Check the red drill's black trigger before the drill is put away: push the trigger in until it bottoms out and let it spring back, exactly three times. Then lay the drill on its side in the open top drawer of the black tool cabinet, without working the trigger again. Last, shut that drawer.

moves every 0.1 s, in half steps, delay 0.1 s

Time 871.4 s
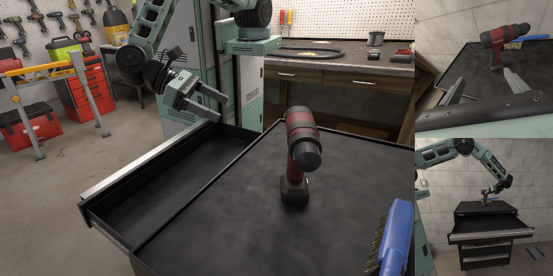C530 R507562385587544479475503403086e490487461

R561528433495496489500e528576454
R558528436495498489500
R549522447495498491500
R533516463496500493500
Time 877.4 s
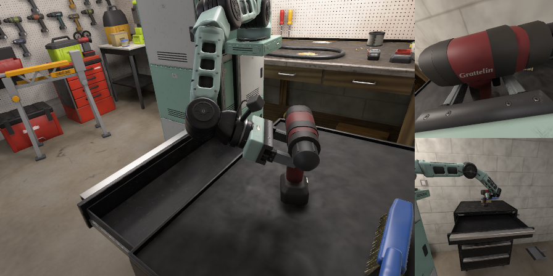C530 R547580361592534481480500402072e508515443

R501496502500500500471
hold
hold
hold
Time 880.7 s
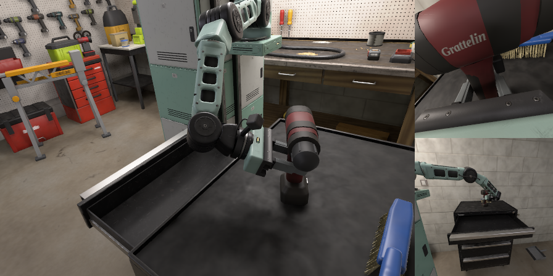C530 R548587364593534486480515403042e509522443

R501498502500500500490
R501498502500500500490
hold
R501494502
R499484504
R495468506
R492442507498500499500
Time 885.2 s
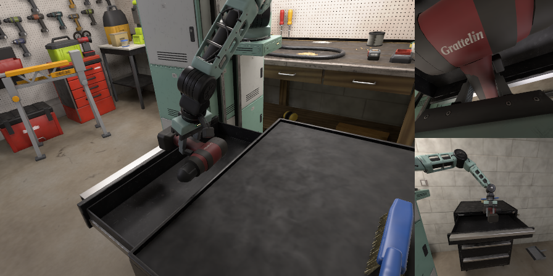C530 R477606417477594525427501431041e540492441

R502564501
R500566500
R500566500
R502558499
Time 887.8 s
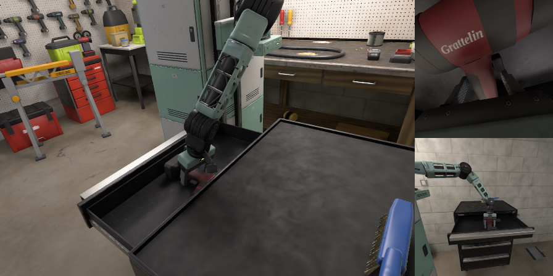C530 R477634417477594524427500432070e534514437

R501478502
R500454500498498499500
R500426500497498497500
R497406505496498493460
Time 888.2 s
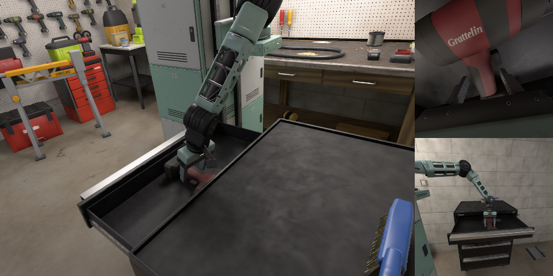C530 R477626416478595523428499431070e534506438

R488398510493498492460
R472408523491496490460
R448428541488494487460
R428454558487494483481e404436548
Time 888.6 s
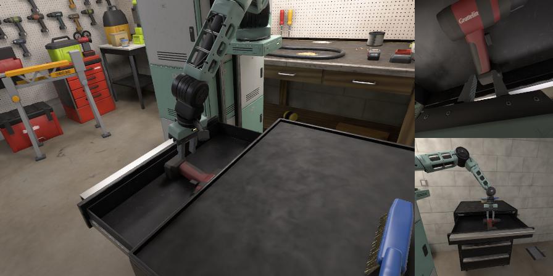C530 R473609419483597517429500429030e531491442

R416478567484494482500
R413492570484494482500
R411498571485494484500
R409500572484494482500
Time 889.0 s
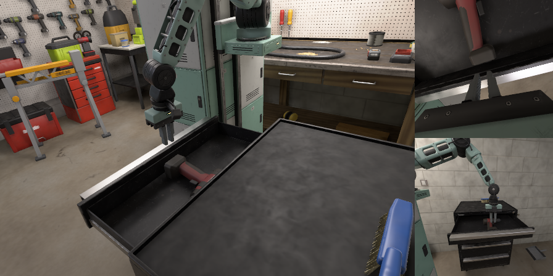C530 R454606434496600505433501426015e502479457

R413504570482494482500
R419514564482494482500
R440536550485494484500
R462558533488494487500
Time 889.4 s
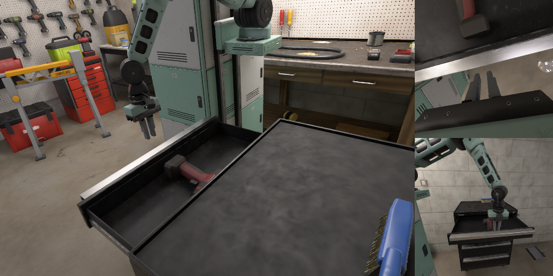C530 R438609446508600494436500423015e480483474

R484574515491496490500e446568523
R502572501493498492500e466564506
R517556488494498495500
R524532482
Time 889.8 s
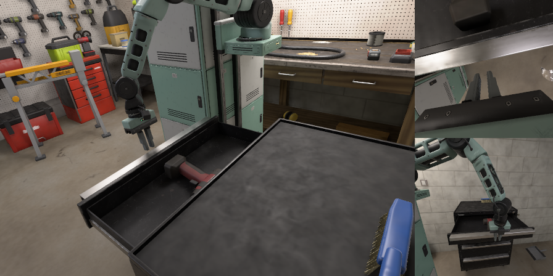C530 R437623447514598489438500421015e471495477

R533514477
R538504474
R537498472
R547498463499500498500
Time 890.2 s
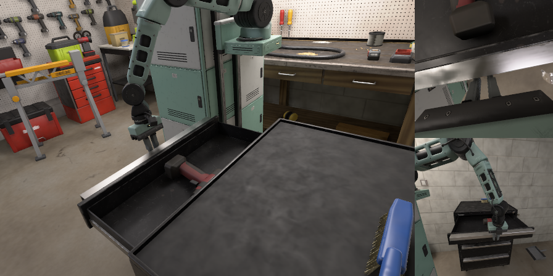C530 R443625443513598489438499421015e474495473

R564498449
R578498441
R585498435
R588498433e554494452
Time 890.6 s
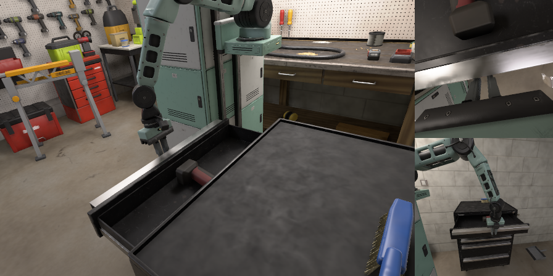C530 R456625432514598489438500422015e481494466

R588498433e556498451
R587498436e556498456
R587498436e558500457
R587498436e560504457
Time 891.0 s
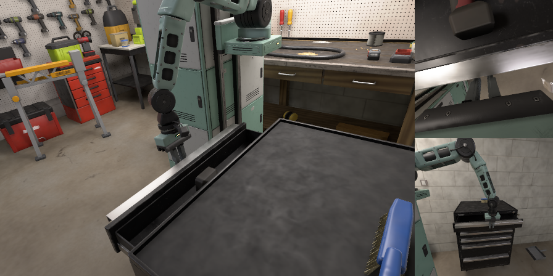C530 R473625419514598489438500422015e492493457

R587498436e561504460
R577498443e557504466
R564498455
R548498466
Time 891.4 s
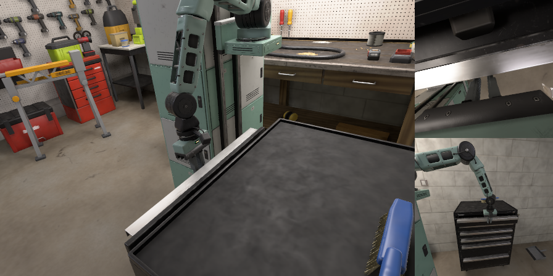C530 R487625408514598489438500422016e503494450

R538496474
R535496477
R531496478
R526496484
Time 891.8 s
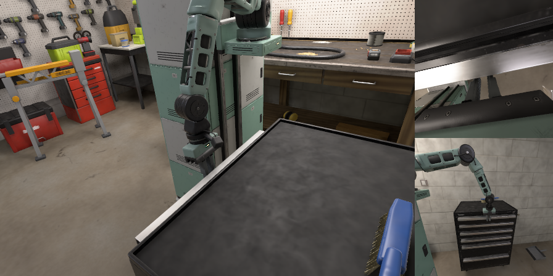C530 R494625403514598489438500422015e509494447

R514496492
R504498499
hold
hold
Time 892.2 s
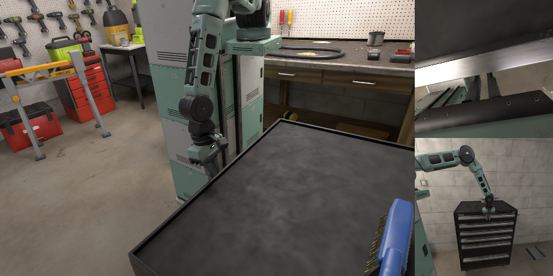C530 R496625401514598489438500421015e510495447

R487492512498500501540
R475486522498500501540
R458476534500500500540
R450466540500500500540
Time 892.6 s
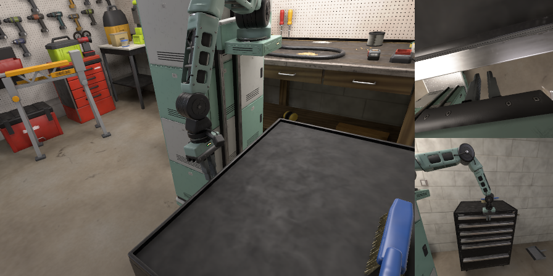C530 R491623405514598488438499421017e506492449

R446444542500500500540
R453426539500500500540
R462416533500500500540e499436532
R467418529500500500540
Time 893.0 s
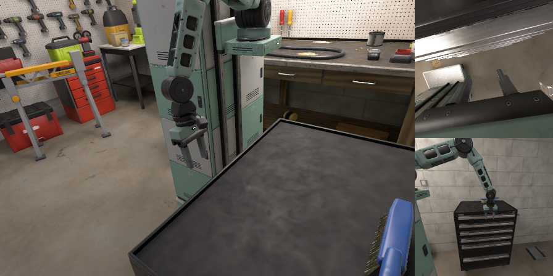C530 R482610412514598488438499422079e502481457

R475434522500500500531
R484454515
R494478508
hold
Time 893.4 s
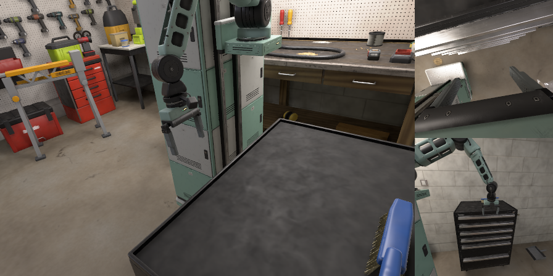C530 R478600415514598488438499422110e503474461

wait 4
R502498501
hold
hold
hold
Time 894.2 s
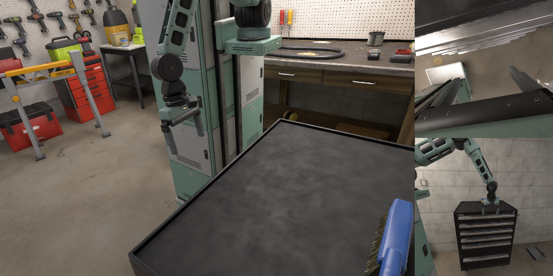C530 R478600415514598488438499422110e503474461

hold
hold
hold
hold
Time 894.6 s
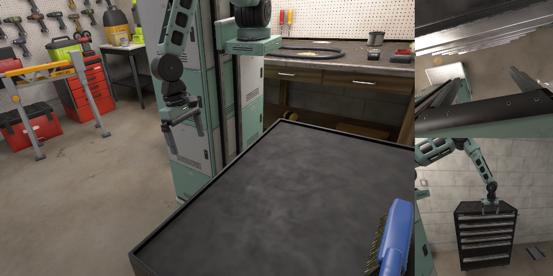C530 R478600415514598488438499422110e503474461

hold
hold
hold
hold
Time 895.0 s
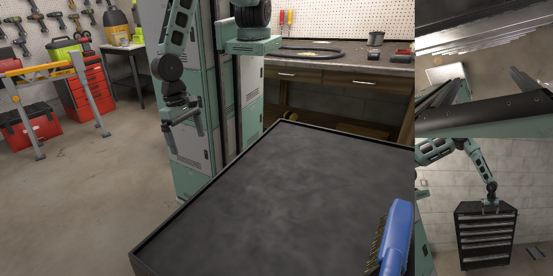C530 R478600415514598488438499422110e503474461

done
